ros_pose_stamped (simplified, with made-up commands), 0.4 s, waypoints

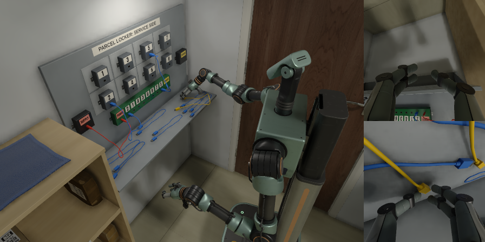R 708 -509 840, 62 28 -74, 3 93 37, 15, tips 0 -15 144, 12 22 147, -12 14 145. L 506 212 758, 74 -31 -59, 47 87 14, 26, tips 0 22 145, 12 -22 147, -12 -21 146. Base. Camera 87 908 1849, 32 -71 -62, -93 -38 -5
right_pose: {position: {x: 0.7077, y: -0.5089, z: 0.8401}, orientation: {x: 0.074, y: 0.929, z: 0.175, w: 0.318}}
right_gripper: {position: 0.0154}
right_thumb: {thumb_x: 0.0000, thumb_y: -0.0148, thumb_z: 0.1437}
right_index: {index_x: 0.0115, index_y: 0.0218, index_z: 0.1466}
right_middle: {middle_x: -0.0115, middle_y: 0.0136, middle_z: 0.1451}
left_pose: {position: {x: 0.5065, y: 0.2124, z: 0.7579}, orientation: {x: 0.250, y: 0.856, z: -0.052, w: 0.450}}
left_gripper: {position: 0.0265}
left_thumb: {thumb_x: 0.0000, thumb_y: 0.0222, thumb_z: 0.1451}
left_index: {index_x: 0.0115, index_y: -0.0217, index_z: 0.1465}
left_middle: {middle_x: -0.0115, middle_y: -0.0211, middle_z: 0.1462}
base: {forward: 0.0000, left: 0.0000, turn_left: 0.000}

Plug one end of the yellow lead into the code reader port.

right_pose: {position: {x: 0.7074, y: -0.5094, z: 0.8430}, orientation: {x: 0.075, y: 0.929, z: 0.175, w: 0.317}}
right_gripper: {position: 0.0345}
right_thumb: {thumb_x: 0.0000, thumb_y: -0.0308, thumb_z: 0.1461}
right_index: {index_x: 0.0115, index_y: 0.0210, index_z: 0.1466}
right_middle: {middle_x: -0.0115, middle_y: 0.0211, middle_z: 0.1467}
left_pose: {position: {x: 0.5067, y: 0.2121, z: 0.7578}, orientation: {x: 0.250, y: 0.856, z: -0.052, w: 0.450}}
left_thumb: {thumb_x: 0.0000, thumb_y: 0.0223, thumb_z: 0.1451}
left_index: {index_x: 0.0115, index_y: -0.0216, index_z: 0.1463}
left_middle: {middle_x: -0.0115, middle_y: -0.0214, middle_z: 0.1463}
